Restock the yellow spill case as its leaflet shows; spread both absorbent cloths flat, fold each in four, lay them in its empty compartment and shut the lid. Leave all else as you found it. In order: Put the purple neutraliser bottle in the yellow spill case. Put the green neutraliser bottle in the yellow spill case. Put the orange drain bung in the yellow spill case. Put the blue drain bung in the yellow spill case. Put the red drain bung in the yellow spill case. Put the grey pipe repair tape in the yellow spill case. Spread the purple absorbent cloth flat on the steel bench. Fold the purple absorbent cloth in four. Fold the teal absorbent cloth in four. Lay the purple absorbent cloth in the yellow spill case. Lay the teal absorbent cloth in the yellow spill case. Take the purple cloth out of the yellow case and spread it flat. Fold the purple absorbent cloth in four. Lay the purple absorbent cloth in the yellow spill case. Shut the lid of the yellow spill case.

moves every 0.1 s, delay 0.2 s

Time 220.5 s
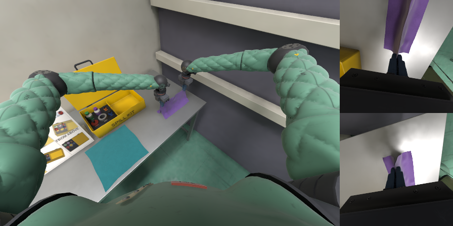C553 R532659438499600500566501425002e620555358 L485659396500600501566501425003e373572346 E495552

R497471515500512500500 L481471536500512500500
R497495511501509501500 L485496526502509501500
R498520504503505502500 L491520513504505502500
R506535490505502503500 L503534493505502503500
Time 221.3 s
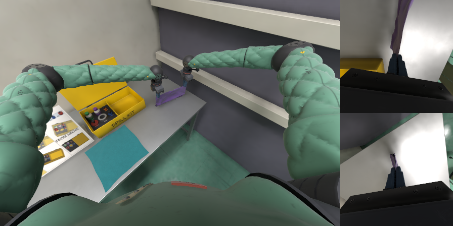C553 R536663436495599509549511414002e627557353 L481663405495599509549511414003e375571346 E495552

R521531463508500505500 L521531463508500505500
R519527467509500505500 L519528467509500505500
R518526468509500505500 L517526468509500505500
R514520473508500505500 L514520473508500505500
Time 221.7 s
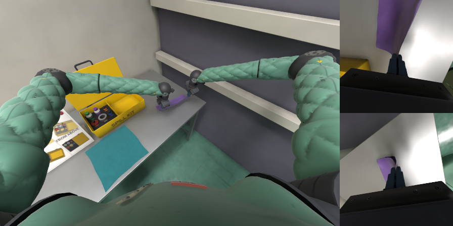C553 R545676422488597522548525416002e642563343 L490676390488597522548525416003e381579349 E495552

R511515477506500504500 L512515477506500504500
R509512480505500504500 L510513480505500503500
R508512483505500503500 L509512483505500503500
R505506489 L504507490504500502500
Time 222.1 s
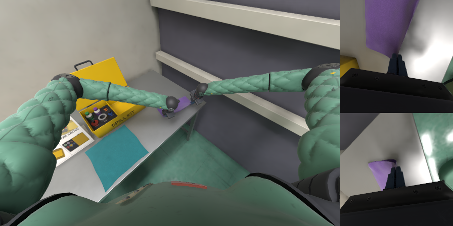C553 R549683413483594530546535419002e651569334 L495683381483594530546535419003e388585351 E495552

hold
R499498499
L499499499
hold
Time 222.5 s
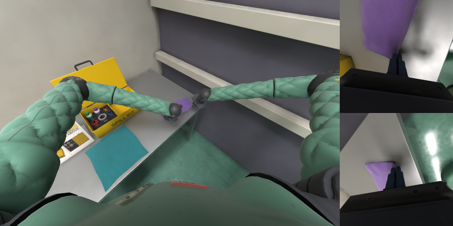C553 R551686409481592533546539420002e653570331 L496686378481592534546539420003e390587351 E495552

R500498499501500500518 L500498498500500500518
hold
hold
hold
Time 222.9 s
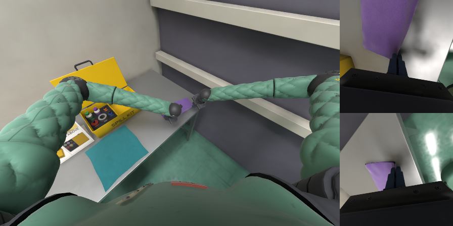C553 R551686409481592534546539420002e654570331 L496686378481592534546539420003e391587351 E495552

R500497498 L500497498
R504489490e502494499 L504489491
R508479482500498499503 L509479484500498499503
R509470478500491496500 L510471488499491495500e502495502
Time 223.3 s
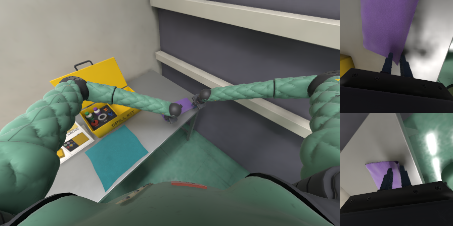C553 R552684408481592534546539420020e655569330 L497684376481592534546539420021e391586351 E495552

R505468478500483492504 L508468497498483491504
R498472483501477490500 L503472509497477489500
R493479488500475490504 L500480517497475489504
R490485491500475490500e487481515 L500485524496474489500
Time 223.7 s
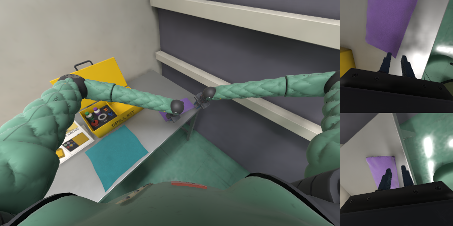C552 R554673401482593532561536429027e659560327 L500673375483594529561533428028e388585351 E495552

R488489492500475490503 L502489526496474489503
R486492492500474490500 L503492527496474490500
R486493491499475491504 L504494527496475492504
R484495490499475492500 L504494530495474492500
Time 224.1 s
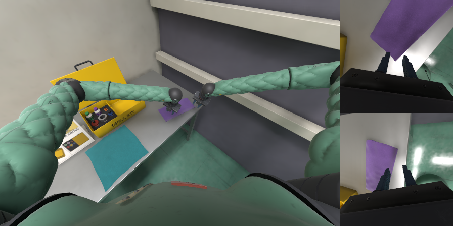C553 R550668397486596525590523462034e655553331 L502668386490598516591515460035e386590348 E495552

R484496491499474492504e478490520 L504496531494474492504
R482498491499474492500e479495519 L504498531494474493500
R481498491499474492504e482505516 L504498533494473494504e520509505
R482499492499475493500e482508515 L504499532494474495500
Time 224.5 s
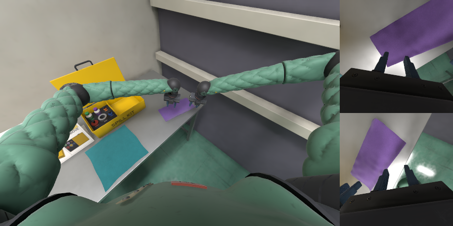C553 R544667394488597519599513494042e648549338 L504667398496600506600504492043e390595348 E495552

R481497493499474494503 L506497532493474496503
R478499494498474494500 L508500529492474497500
R475498498498477494500 L510498528493476497500
R474498506499485496500 L512498518496484498500
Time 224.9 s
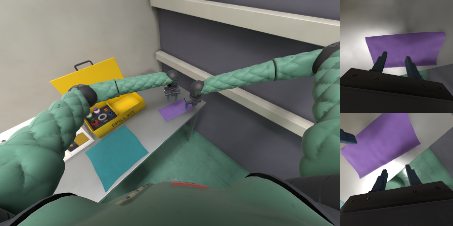C553 R536667391492599514595504532049e641549344 L507667412502600494595499531050e399598350 E495552

R475498511499493498500 L513498506499493499500
R485498507500498500500 L509498499
R494497502 L503498498500500500500
R500498499
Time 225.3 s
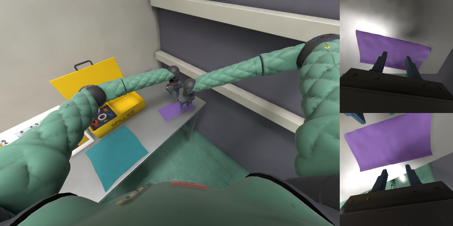C553 R526667394494599510587500549049e632548350 L512667418506599490587500549050e405599351 E495552

hold
R499502499500500500504 L499501499501500500504
R498515501500498499500e487510508 L499515498500499500500
R497530503500497499508e483518510 L499530497500497500507e510509499
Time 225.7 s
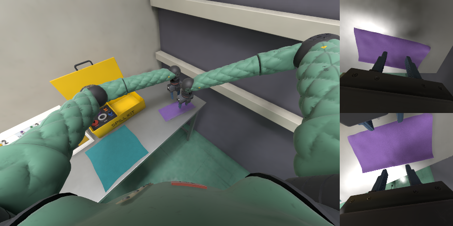C553 R526667394493599511587500549049e632548351 L513667418506599490587500549051e405599351 E495552

R496538503500497500500e482525510 L500539496500496501500e515521495
R496538502500497500500 L500535498500497501500
R498529501 L501529496500498500500
R498518500501499500500 L500517498
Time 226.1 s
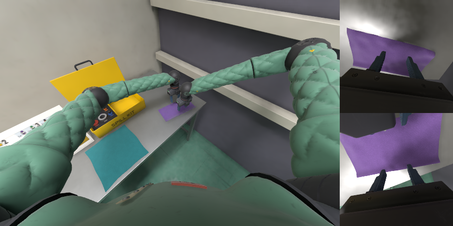C553 R525680396494599510585500553057e626556354 L513680417506599489585501553058e408606349 E495552

R499513499501499500500 L499514497
R499511499501500500496 L499511498500500500496
R499506499 L499507499
R500504498500501500490 L499504499500501500490
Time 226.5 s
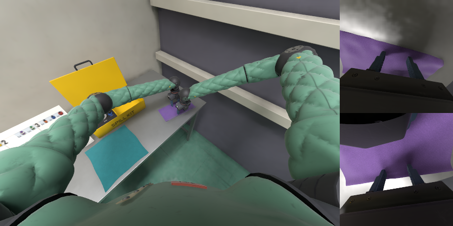C553 R524689397493599511584500554057e624560355 L513688417506599490584501554058e409609348 E495552

L498504499500502500500
R500504499500502499494 L498504499500502500493
hold
R500504499500502500490 L499504499500501500492
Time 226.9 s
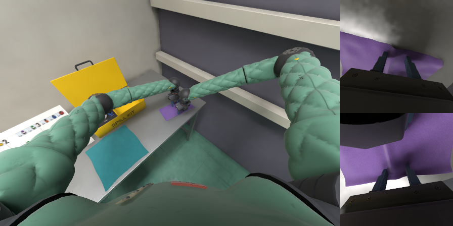C552 R524689397494599511585500553042e624560356 L513689418506599490585500552041e410609349 E495552

L499504499500502500500
R501504499500502500490 L499504498500502500490
L499504498499502500500
R500504498500502500490 L498504498499502500490
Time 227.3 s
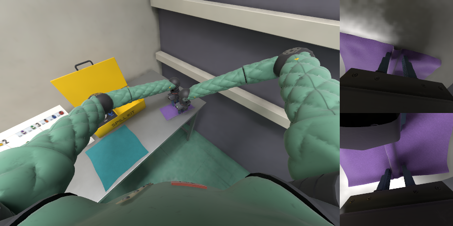C552 R524689397494599511586500551023e624561356 L513689418506599490586500551024e410609349 E495552

hold
R500504498500502500493 L499504498500501500493
R500504498500502500493 L499504499500502500493
R500504498500502500494 L499504499500502500494
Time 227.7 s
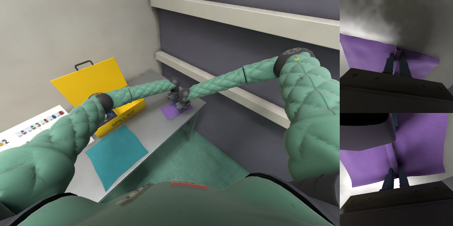C552 R524689398494599511587500549012e624561355 L513689418506599490587500549012e410609349 E495552

R500503498499501500494 L499504498500501500494
R500503498499500500494 L499503498500500500494
R500503498500500500500
hold
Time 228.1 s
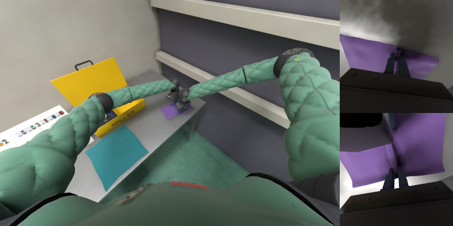C552 R524689397494599510588501548011e624561355 L513689418506599490588500548011e410609349 E495552

hold
hold
R500501498 L499501499
R500490498500499500500 L499490499
R500477498500498500500 L499477498500499500500
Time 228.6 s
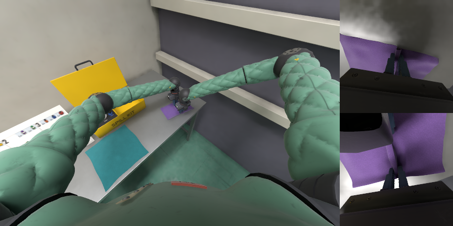C552 R524689397494599511588500548011e625561355 L513688418506599490588500548011e410609349 E495552

R500468498e501484500 L499468498500498500500
R499469497500498499500 L499469497500498500500
R499480497 L499480498
hold
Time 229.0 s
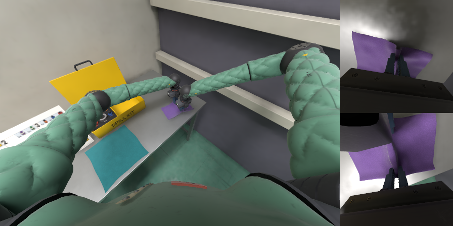C553 R524678396494599510586500550011e627554353 L513678417506599490587500550011e407604349 E495552

hold
hold
hold
hold
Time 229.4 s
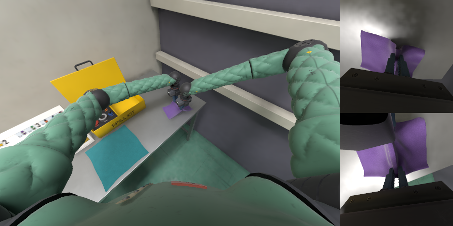C553 R525677396494599510586500550011e627553353 L513677417506599490587500550011e407604350 E495552

hold
R498483497 L498483498
R499468498 L499467499
R506456503 L505455503
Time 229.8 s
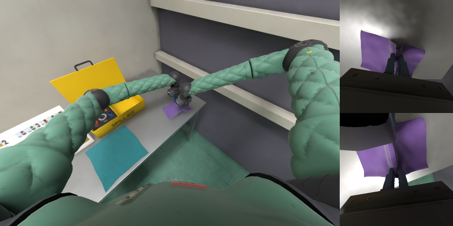C553 R524675396494599510586500550011e628552352 L513675416506599490587500550011e406603350 E495552

R514453508e513478491 L514453507
R522453512e516477488 L523453513
R528456515 L528456516
R533462519 L532462519
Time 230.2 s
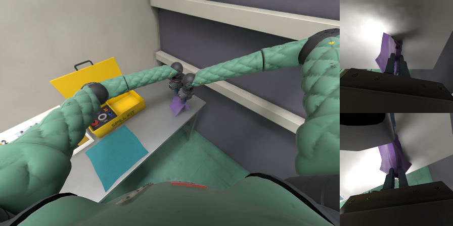C553 R530656399494599511586500550011e636541348 L519656420506599490587500550011e411594354 E495552

R532473519 L531472519
R517501510501500498500 L517500510502499498500
R498527499503500496500e484513514 L499527499503499495500
R479539488504500493500e469516525 L479540489504499493500
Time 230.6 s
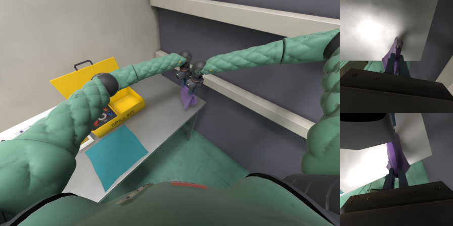C553 R541646407494599511587500550011e642537341 L530646427506599490587500550011e422588358 E495552

R468536482504501492500e462516528 L468536483504499493500
R464534477504501493500e458519528 L464534478504500493500
R465531477505500493500e456518527 L465532477505500493500
R466530476505500493500 L466530477505500492500
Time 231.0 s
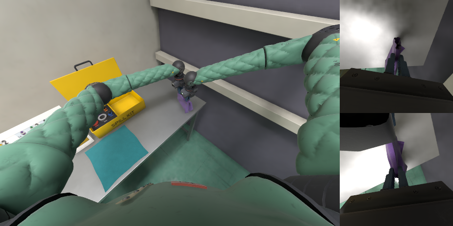C553 R530664399506598517586487549011e630542351 L518664420517598497585487550011e407599351 E495552

R465530476505501492500 L466530477505499491500
R466529478505501491500 L466529478505499491500
R467525480505500491500 L467524481505499492500
R472519483505500493500 L472519484504500493500
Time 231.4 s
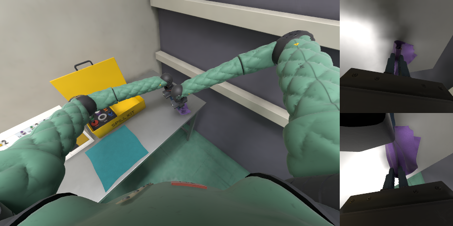C553 R515677391518596523584473547011e610550362 L504677411529596504582473550011e386610339 E495552

R478515485504500494500 L478516485503500494500
R482512487503500495500 L482512487503500494500
R485510490503500496500 L485509490503500495500
R491506493 L490506494
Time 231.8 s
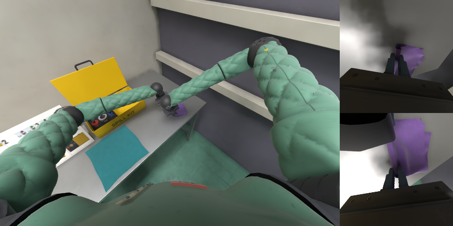C553 R507684386525593528582464545011e595557368 L496683406537592508580464548010e374616329 E495552

hold
R502499499500500500500 L501499499
hold
hold
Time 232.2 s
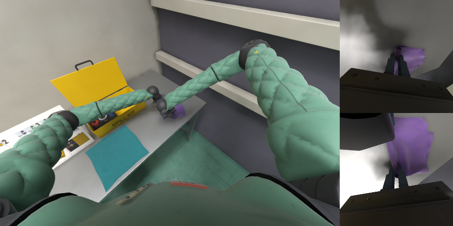C553 R505685385527592530581461544011e590558369 L493685405539592509579461548010e370617326 E495552

hold
L501498499
R502499499
hold
L501499500
hold
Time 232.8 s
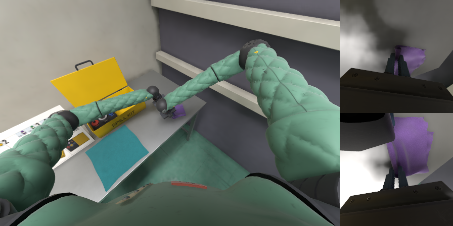C553 R505685385527592530581461545011e591558369 L493685405539592509579461548010e371617326 E495552

hold
hold
R500499499500501500514 L500498499500500500514
R500499499500501500509 L500498499500500500510
R501498499500500500500
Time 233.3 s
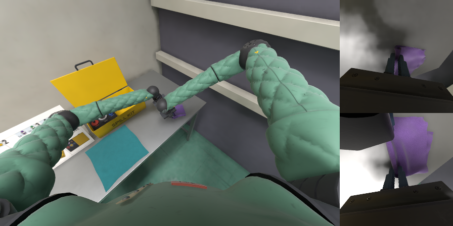C553 R505685385527591530581461544011e591558369 L494685405539592509579461548010e371617326 E495552

R501498499 L501499499
hold
hold
R496493495 L495493496
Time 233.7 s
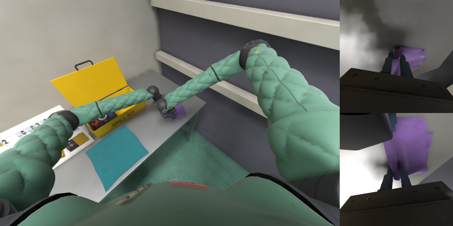C553 R505685385527592530581461544020e591558369 L494685405539592509579461548020e371617326 E495552

R487482488 L485482492
R486474485499501501503 L482474491503507502504
R494473487497503504500 L488473493506517506500
R507478493496504506506 L500478497507524509500
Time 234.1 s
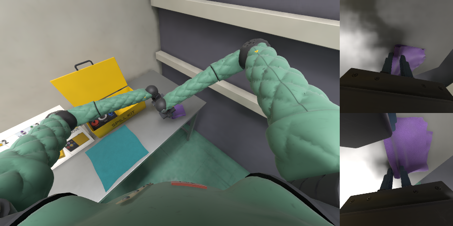C553 R502681382527592529581462544020e589555369 L489681403539592509579461547020e365614324 E495552

R518484498495505507500 L510484502507527511500
R525488500495505507500 L516490505507529511500
R530490501495504506500 L518492506506528510500
R533489500495504506505 L520492506506529510504e529483527
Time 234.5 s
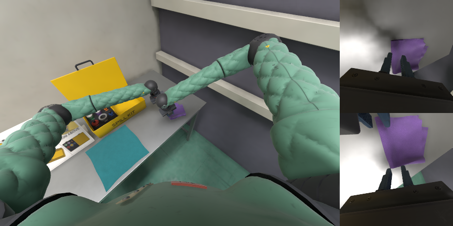C553 R507672380520596521587473540026e603552366 L491673404529596507595471507024e369606332 E495552

R534488500495505506500e542494483 L520493506505528509500e532483527
R535488500495505506503 L521493506504528509503
R538488501495505506500 L522494507503529509500
R540490500495505506500 L523495508502529509500
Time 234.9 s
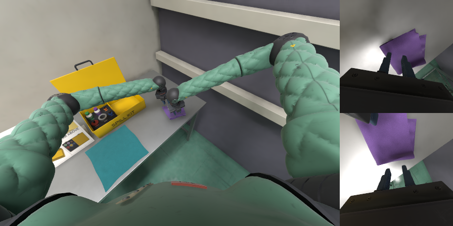C553 R521668380512598513592484536034e621548357 L499670407518598504592485465028e380598342 E495552

R539489501495505505500 L523495509501528508500
R541488501494505505505 L524494509501529508500
R542488501494504505500e537496472 L524494509500528508505
R540488500495504504500 L524493508500524506500
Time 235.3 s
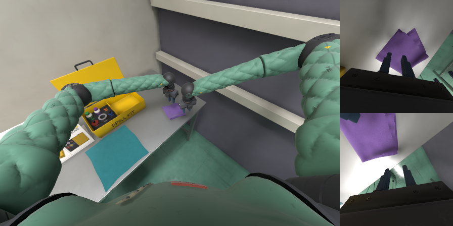C553 R538664380504600505595494530039e641547344 L509669411506600501570496429027e395592351 E495552

R535488500 L521493507500515503500
R524491499499501501500 L513494504500507502497
R511495499 L505497501
R501498499500500500504
